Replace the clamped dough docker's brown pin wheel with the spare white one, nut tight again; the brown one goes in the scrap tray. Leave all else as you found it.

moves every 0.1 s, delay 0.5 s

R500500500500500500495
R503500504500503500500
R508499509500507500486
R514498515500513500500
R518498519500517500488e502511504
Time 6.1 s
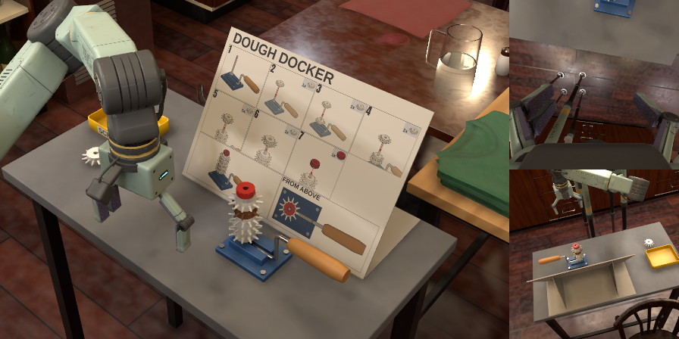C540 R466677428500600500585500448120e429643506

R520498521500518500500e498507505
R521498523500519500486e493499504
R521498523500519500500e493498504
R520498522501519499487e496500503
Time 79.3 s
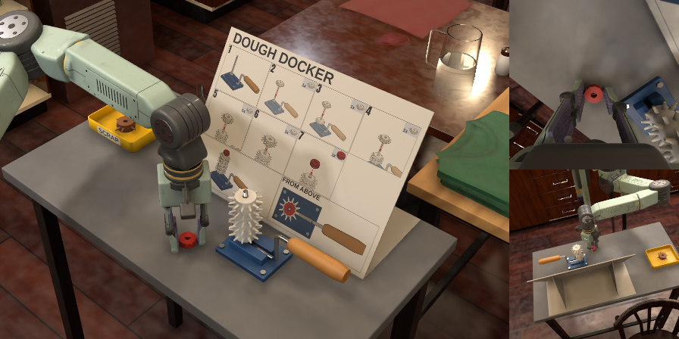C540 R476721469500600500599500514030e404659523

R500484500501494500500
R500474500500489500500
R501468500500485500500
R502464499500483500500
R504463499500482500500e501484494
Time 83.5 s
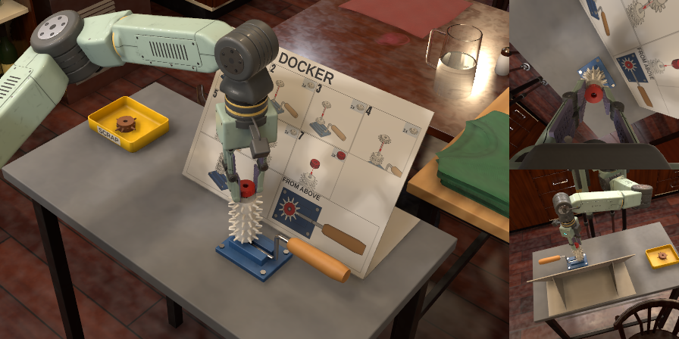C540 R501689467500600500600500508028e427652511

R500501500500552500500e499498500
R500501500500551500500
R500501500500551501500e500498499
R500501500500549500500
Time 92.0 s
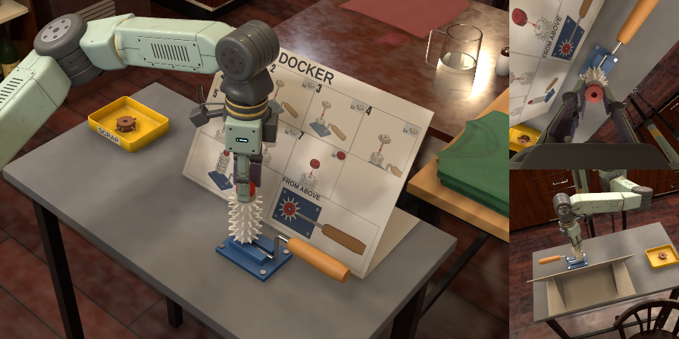C540 R501689467500600500481500402028e428655512

R500500500500500500508
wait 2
R500500500500488500500
R500500500500467500500
R500500500500451499500
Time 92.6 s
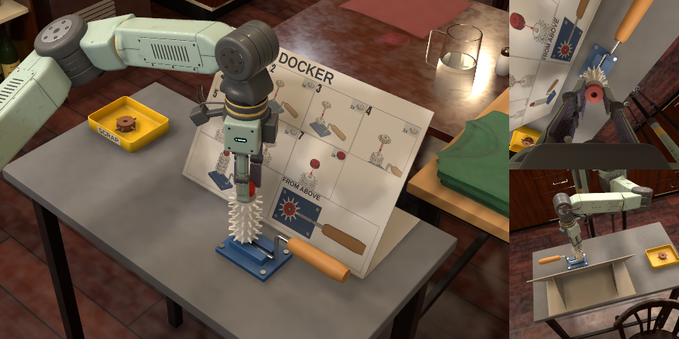C540 R501689467499600500481500402030e428655511

R500500500500445499500
R500500500500445500500
R500500500500445500500
R501500500500444500500e492480494
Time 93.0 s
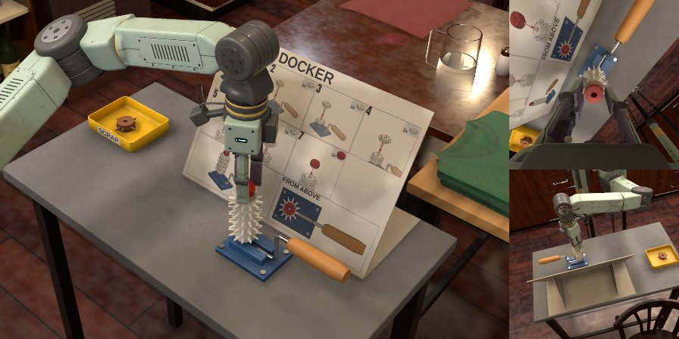C540 R501689467500600500493500400036e427653511

R500500500500444500500e496490497
R500499500500444500500e498496499
R500500500500445500500e501503501
R500500501500445500500e499500500
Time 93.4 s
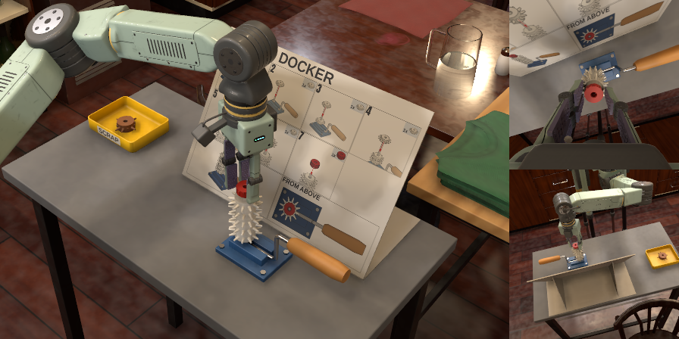C540 R501689466500600500557500418036e425649511

R500500500500445500500e499499500
R500500501500443500500e499499500
R500500500500445500500e500501501
R500500500500443500500e500502501
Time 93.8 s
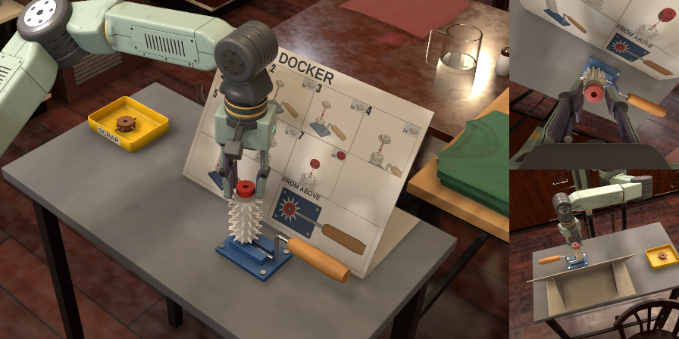C540 R501689466500600500600500495036e423644509

R500500500500444500500e499497499
R500500500500445500500e500501500
R500500500501444500500e499499500
R500500500500444500500e501503501
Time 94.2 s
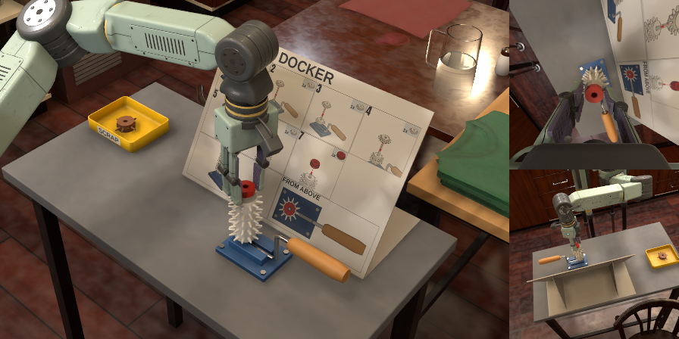C540 R501689467500600500573500568036e423644509

R500500500500445500500e500499500
R500500500500445500500e501503501
R500500500501445500500e499498499
R500500500500444500500e500501500
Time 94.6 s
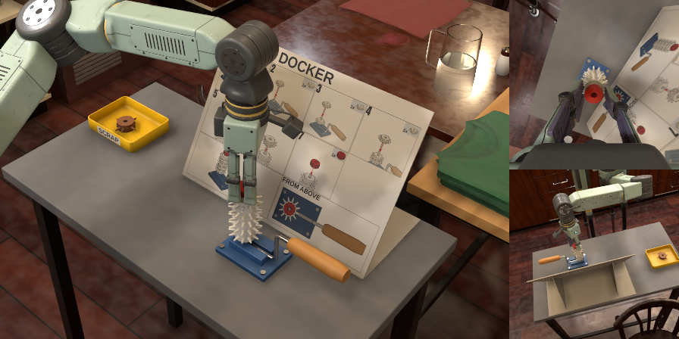C540 R501689467500600500501500600036e423644509

R500500500500444500500e499499500
R500500500500444500500e501503501
R500500500500444500500e500500500
R500500499500444500500
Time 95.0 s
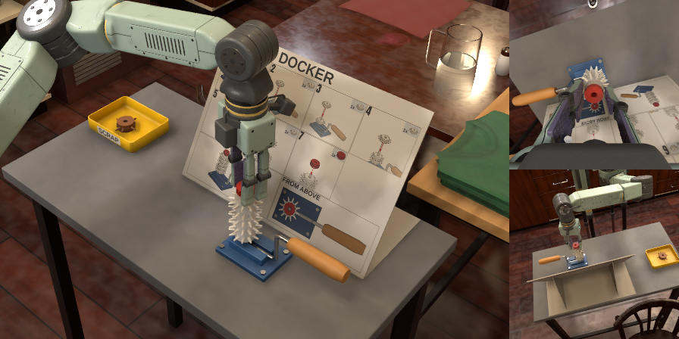C540 R501689467500600500429500571036e423644509

R500500500500444500500
R500499500500457500500
R500500500500478500500
R500500500
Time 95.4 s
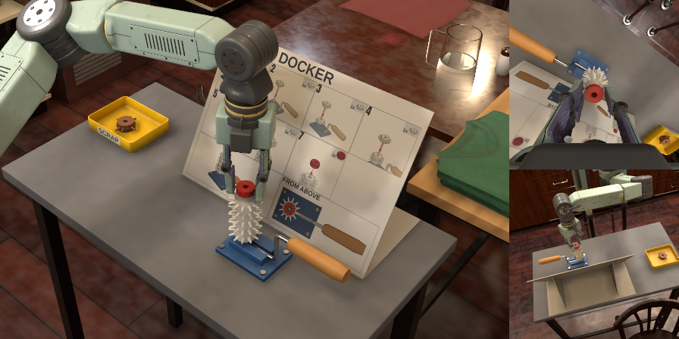C540 R501689467500600500400500498036e423644509

hold
R500500500500500500489
hold
R500500500
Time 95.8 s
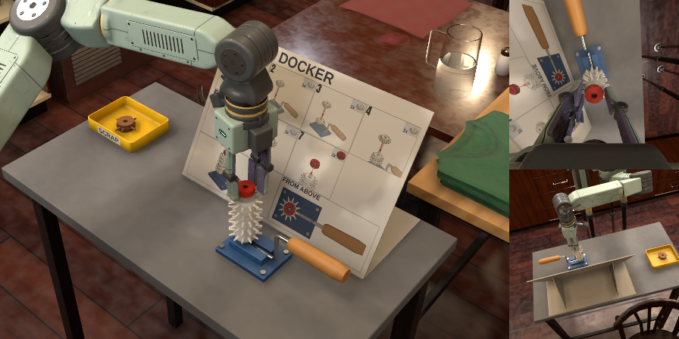C540 R501689467500600500424500435036e421638507

hold
hold
hold
hold
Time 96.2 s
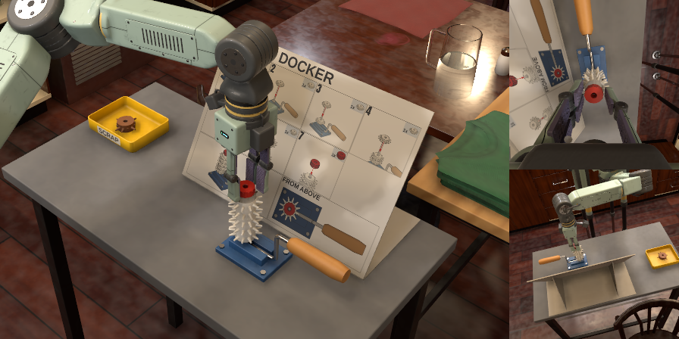C540 R501689467500600500425500434034e421638507

hold
R499500500500522500500e504511505
R499500500500545500500
R500500500499556500500
R500500500500556500500
R500500500500556500500
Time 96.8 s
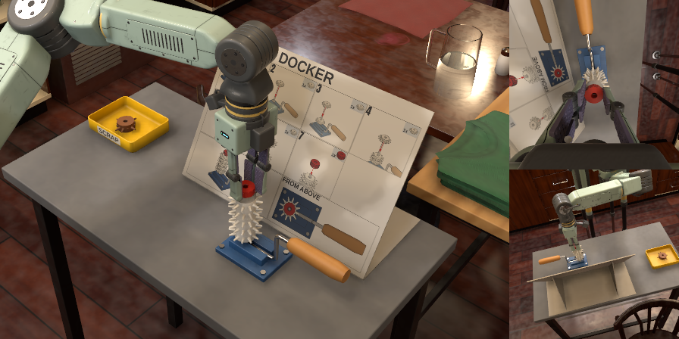C540 R501689467500600500425500434028e421638507

R499500500500557500500e508519504
R499500500500555500500
R500500500500556500500
R500500500500556501500e502504501
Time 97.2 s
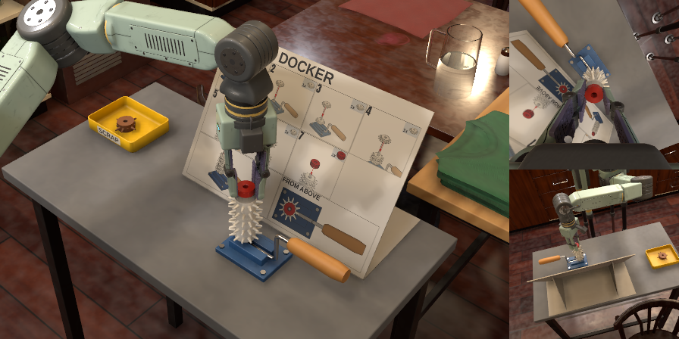C540 R501689467500600500400500498028e424646510

R500500500500556501500
R500500500500555500500e502503500
R500500500499557500500e498498500
R500500500500557500500
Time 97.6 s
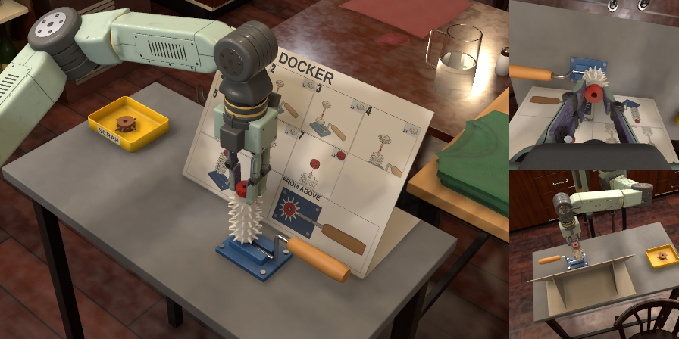C540 R501689467500600500429500571027e427653511

R500500500500556500500e499496499
R500500500500556500500
R500500500500555500500e501502500
R500500500500557500500e500498499
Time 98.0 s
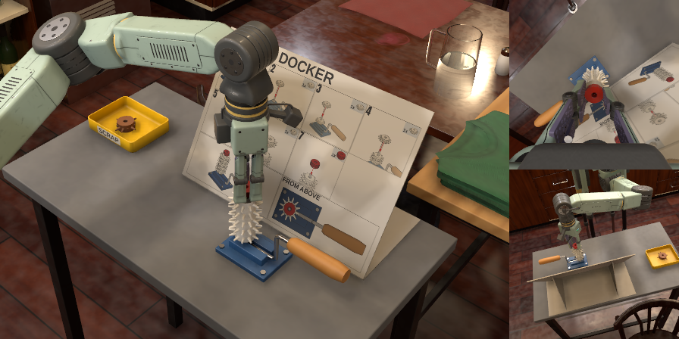C540 R501689467500600500502500600028e427653511

R500500500500556500500
R500500500500555500500e500500500
R500500500500557500500e500498500
R500500500500555500500
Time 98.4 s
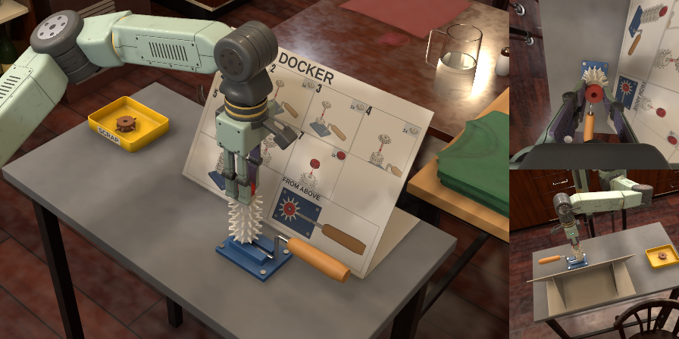C540 R501689467500600500573500568027e427653511

R500500500500557500500e500500500
R500500500500557500500e500499499
R500500500500556500500e499496499
R500500500500555500500e500497499
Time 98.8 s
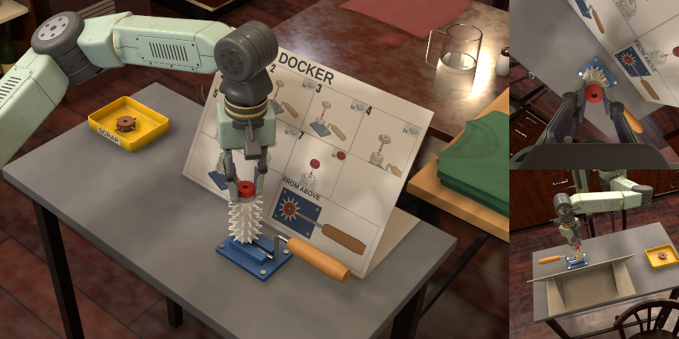C540 R501689467500600500600500495027e427653511

R500500500500555500500
R500500500500556500500e502503500
R500500500500552500500e499498500
R500499499500535500500
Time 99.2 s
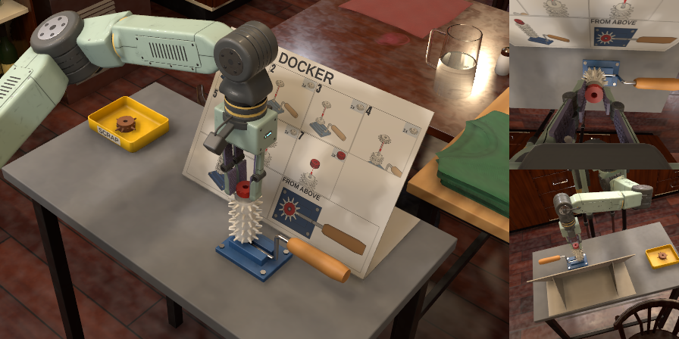C540 R501689467500600500572500430027e427653511

hold
R500499500500502500500
hold
hold
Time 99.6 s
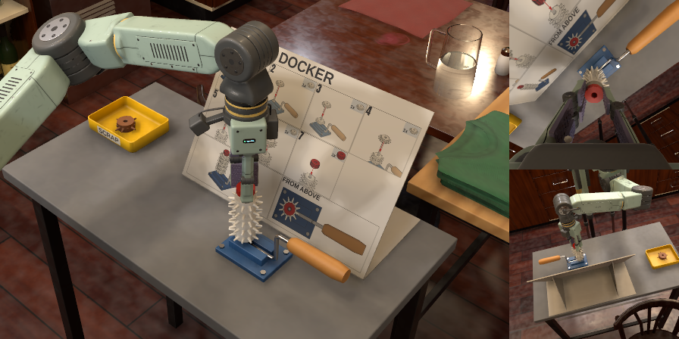C540 R501689467500600500492500400027e427653511

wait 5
R500498499500500500508
hold
hold
hold
R500501501500488500500
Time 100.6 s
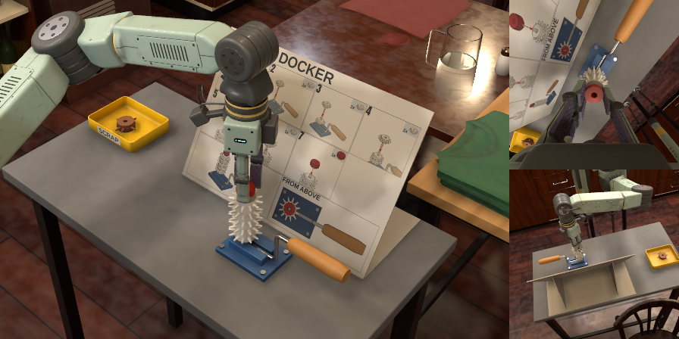C540 R501689467500600500480500402027e427653511

R500501500500467500500
R500500500500451500500
R500500500500444500500
R500500501500444500500
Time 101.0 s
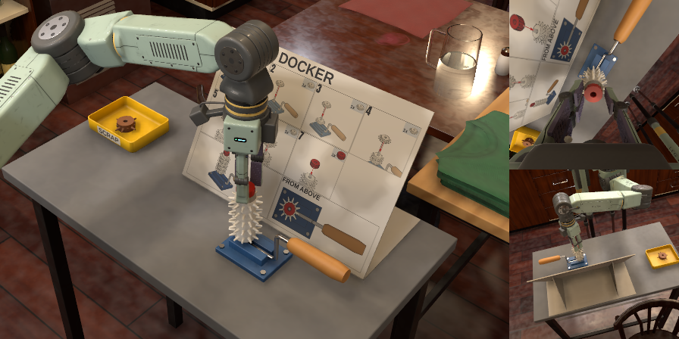C540 R501689466500600500480500402036e427653511

R500500500500445500500
R500500500500444500500e497492498
R500499500500443500500
R500500500500444500500e500500500
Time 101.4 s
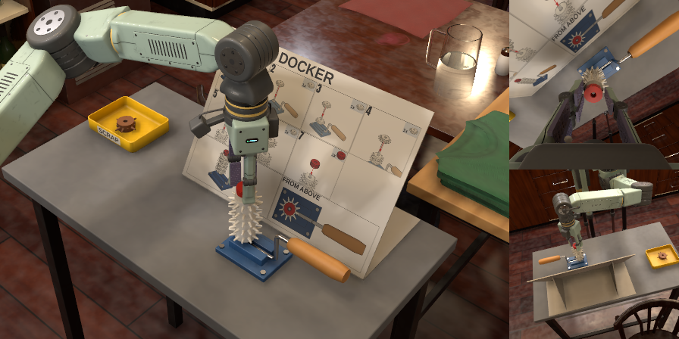C540 R501689467500600500540500408036e425648510

R500500500501444500500e500501500
R500500500500444500500e501504501
R500500500500445500500e499500500
R500500500500443500500e499499500
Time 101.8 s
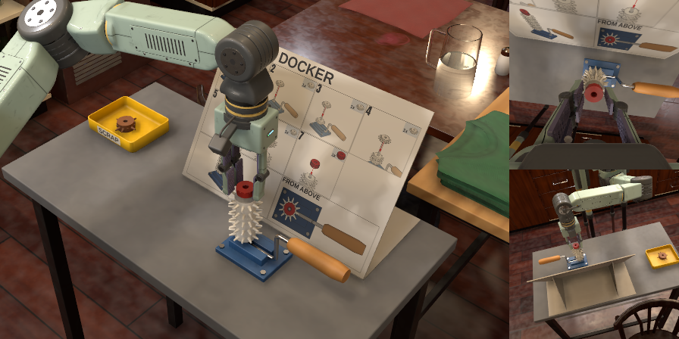C540 R501689466500600500589500455036e424644509

R500500500500444500500e500500500
R500499500500445500500e500501501
R500500500500444500500e500502501
R500500500501444500500e498497499
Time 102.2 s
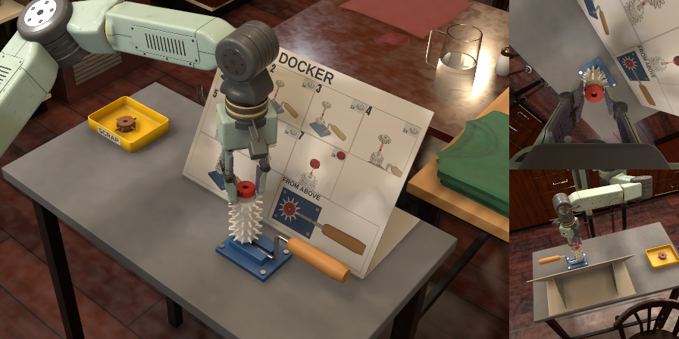C540 R501689467500600500590500543036e423644509

R500501500501443500500e500501500
R500500500500445500500e499499500
R500500500500445500500e500503502
R499499501500444500500e499499500
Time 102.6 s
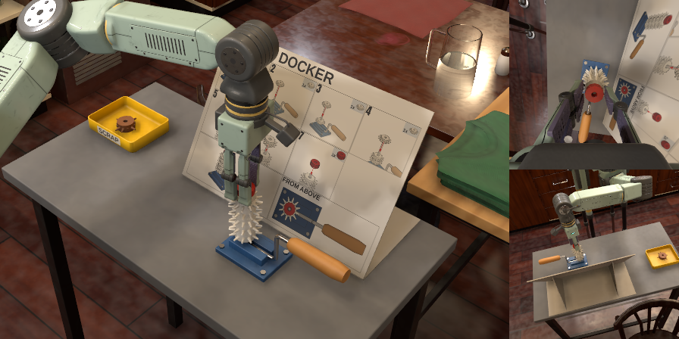C540 R501689467500600500532500595036e423644509

R500500500500444500500e501503501
R500500500500443500500e499498500
R500500499500443500500e501502501
R500500500500444500500e499499500
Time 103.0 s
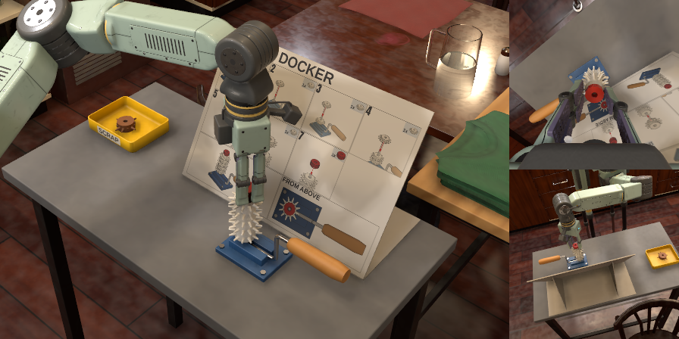C540 R501689467500600500454500589036e423644509

R500500500500445500500e499498499
R500500500500444500500e499498499
R500500500500444500500
R500500500500456500500
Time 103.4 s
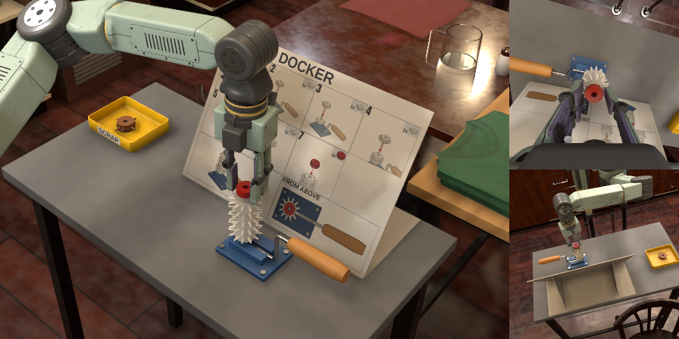C540 R501689467500600500404500527036e423644509

R500499500500478500500
R500500500
hold
R500500500500501500490
